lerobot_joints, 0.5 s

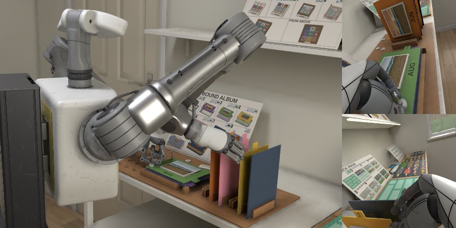R joints 123 24 -108 123 -110 97 31, 523 -44 224, 74 20 -64, 30 -95 5, 13, tips 16 36 134, 25 65 135, 6 65 135, -11 66 132. L joints 61 105 -97 138 81 -16 9, 416 364 53, -13 -17 -98, -79 61 0, 4, tips 17 -36 122, 18 -65 124, 7 -47 73, -11 -45 65. Torso joints 672. Base. Camera -233 -1168 697, 41 87 -26, 91 -42 3
{"right_j1.pos": 123.0, "right_j2.pos": 24.0, "right_j3.pos": -108.2, "right_j4.pos": 122.9, "right_j5.pos": -110.4, "right_j6.pos": 97.4, "right_j7.pos": 31.3, "right_grip.pos": 12, "right_thumb_x.pos": 16.2, "right_thumb_y.pos": 36.0, "right_thumb_z.pos": 134.2, "right_index_x.pos": 25.4, "right_index_y.pos": 64.6, "right_index_z.pos": 135.4, "right_middle_x.pos": 6.2, "right_middle_y.pos": 65.1, "right_middle_z.pos": 135.3, "right_ring_x.pos": -11.0, "right_ring_y.pos": 65.9, "right_ring_z.pos": 131.6, "left_j1.pos": 60.9, "left_j2.pos": 105.4, "left_j3.pos": -96.7, "left_j4.pos": 137.9, "left_j5.pos": 81.1, "left_j6.pos": -15.6, "left_j7.pos": 9.3, "left_grip.pos": 4, "left_thumb_x.pos": 17.3, "left_thumb_y.pos": -36.2, "left_thumb_z.pos": 122.2, "left_index_x.pos": 18.4, "left_index_y.pos": -65.1, "left_index_z.pos": 123.6, "left_middle_x.pos": 6.9, "left_middle_y.pos": -46.9, "left_middle_z.pos": 73.0, "left_ring_x.pos": -11.0, "left_ring_y.pos": -44.9, "left_ring_z.pos": 65.1, "t1.pos": 672.2, "forward.pos": 0.0, "left.pos": 0.0, "turn_left.pos": 0.0}

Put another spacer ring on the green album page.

{"right_j1.pos": 123.0, "right_j2.pos": 24.1, "right_j3.pos": -108.3, "right_j4.pos": 122.7, "right_j5.pos": -110.5, "right_j6.pos": 97.3, "right_j7.pos": 31.1, "right_grip.pos": 12, "right_thumb_x.pos": 16.3, "right_thumb_y.pos": 36.5, "right_thumb_z.pos": 134.5, "right_index_x.pos": 25.4, "right_index_y.pos": 64.9, "right_index_z.pos": 134.6, "right_middle_x.pos": 6.0, "right_middle_y.pos": 64.9, "right_middle_z.pos": 135.1, "right_ring_x.pos": -10.9, "right_ring_y.pos": 65.9, "right_ring_z.pos": 131.6, "left_j1.pos": 66.5, "left_j2.pos": 105.5, "left_j3.pos": -90.5, "left_j4.pos": 139.4, "left_j5.pos": 85.6, "left_j6.pos": -23.4, "left_j7.pos": 12.9, "left_grip.pos": 9, "left_thumb_x.pos": 16.2, "left_thumb_y.pos": -31.6, "left_thumb_z.pos": 122.5, "left_index_x.pos": 17.5, "left_index_y.pos": -69.7, "left_index_z.pos": 123.6, "left_middle_x.pos": 6.9, "left_middle_y.pos": -46.9, "left_middle_z.pos": 75.0, "left_ring_x.pos": -11.0, "left_ring_y.pos": -43.9, "left_ring_z.pos": 68.1, "t1.pos": 672.1, "forward.pos": -0.1, "left.pos": 0.0, "turn_left.pos": 0.0}
